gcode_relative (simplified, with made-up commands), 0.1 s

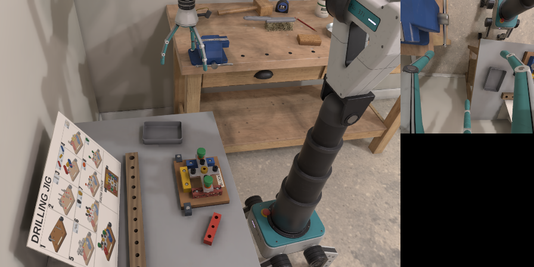R 390 -439 216, -1 7 -100, 48 88 6, 175, tips 0 -96 200, 83 48 200, -83 48 200. Camera 660 639 944, -21 -67 -72, -97 25 5

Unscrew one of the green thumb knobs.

G91 G1 X0.9 Y8.7 Z-1.8 A0.0 B0.5 C-2.3 S174.9
